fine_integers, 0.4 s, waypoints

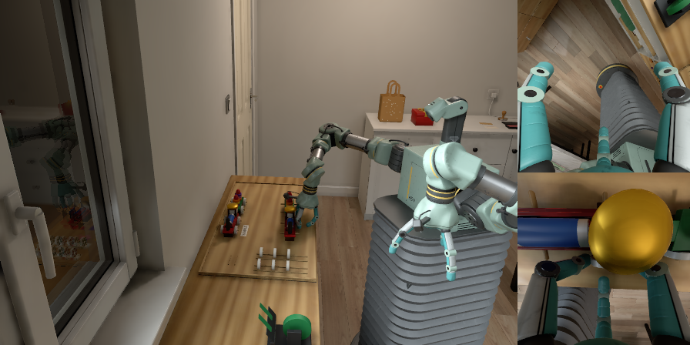R 403 -339 813, 13 -4 -99, -73 -68 -7, 37, tips 0 -28 146, 24 15 147, -20 12 145. L 364 398 1131, 0 0 -100, 85 -52 0, 142, tips 0 82 147, 71 -41 147, -71 -41 147. Base. Camera 965 1107 1697, -23 -89 -39, -97 25 0
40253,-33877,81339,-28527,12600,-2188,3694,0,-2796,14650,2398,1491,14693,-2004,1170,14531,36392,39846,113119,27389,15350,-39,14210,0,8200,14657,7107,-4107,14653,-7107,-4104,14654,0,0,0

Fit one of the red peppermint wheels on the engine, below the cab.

40554,-33986,81209,-28527,12597,-2186,2061,0,-2350,14552,1983,882,14481,-1870,1046,14501,36368,39852,113123,27392,15351,-50,14210,0,8202,14656,7108,-4108,14652,-7109,-4105,14653,-10,-1,0
